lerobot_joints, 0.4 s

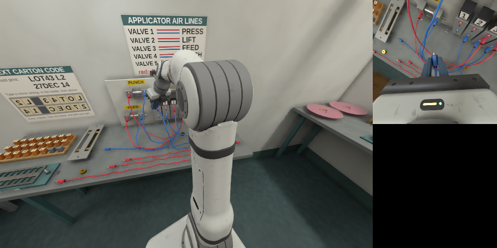R joints 10 7 97 21 54 -34, 604 -32 274, 45 22 -87, 28 -96 -10, 15. Torso joints 375. Base. Head -29 37. Camera -1 108 601, 70 -39 -60, -49 -87 0
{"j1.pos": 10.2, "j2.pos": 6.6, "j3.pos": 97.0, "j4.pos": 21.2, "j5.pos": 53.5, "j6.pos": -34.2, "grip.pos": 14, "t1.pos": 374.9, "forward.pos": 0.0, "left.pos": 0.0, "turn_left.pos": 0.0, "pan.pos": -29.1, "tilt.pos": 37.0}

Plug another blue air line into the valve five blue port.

{"j1.pos": 20.0, "j2.pos": 8.4, "j3.pos": 98.8, "j4.pos": 20.2, "j5.pos": 49.0, "j6.pos": -28.8, "grip.pos": 0, "t1.pos": 374.9, "forward.pos": -0.1, "left.pos": 0.0, "turn_left.pos": 0.0, "pan.pos": -29.1, "tilt.pos": 37.0}
